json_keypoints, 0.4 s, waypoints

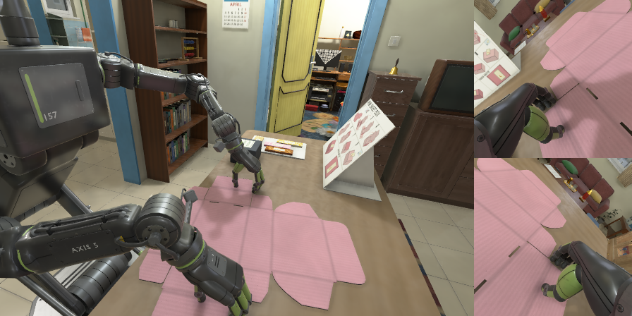R 612 -190 788, -9 -2 -100, 97 23 -9, 49, tips 15 16 124, 21 81 126, 4 79 126, -12 79 122, -28 80 109. L 552 207 788, -9 -1 -100, -99 -7 9, 49, tips 15 -16 124, 21 -80 126, 4 -79 126, -12 -78 122, -28 -80 109. Base. Camera 711 -452 1240, -25 86 -45, 95 31 5
{"right": {"points": [622.4, -188.5, 907.4, 578.2, -198.5, 791.0, 645.0, -182.4, 784.8], "thumb": [15.0, 15.7, 124.2], "index": [21.0, 80.8, 125.7], "middle": [4.1, 78.6, 125.6], "ring": [-12.4, 78.6, 121.7], "little": [-27.9, 80.2, 108.7]}, "left": {"points": [562.8, 208.3, 907.3, 518.3, 204.5, 790.7, 586.5, 209.2, 784.7], "thumb": [15.1, -16.1, 124.3], "index": [21.4, -80.5, 125.7], "middle": [4.0, -79.1, 125.7], "ring": [-12.4, -78.4, 121.7], "little": [-27.8, -79.9, 109.4]}, "base": [0.0, 0.0, 0.000]}

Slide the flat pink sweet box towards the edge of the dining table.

{"right": {"points": [563.1, -194.6, 905.6, 517.7, -201.6, 789.8, 583.0, -190.3, 782.7], "thumb": [15.2, 16.4, 124.4], "index": [21.3, 77.2, 125.7], "middle": [4.1, 78.6, 125.1], "ring": [-12.4, 78.4, 121.7]}, "left": {"points": [529.9, 204.9, 905.0, 484.9, 205.3, 788.8, 551.5, 205.3, 782.3], "thumb": [15.3, -16.3, 124.3], "index": [21.5, -77.4, 125.8], "middle": [4.1, -78.6, 125.6], "ring": [-12.4, -78.2, 121.7], "little": [-27.5, -80.9, 109.4]}, "base": [0.0, -0.1, 0.000]}
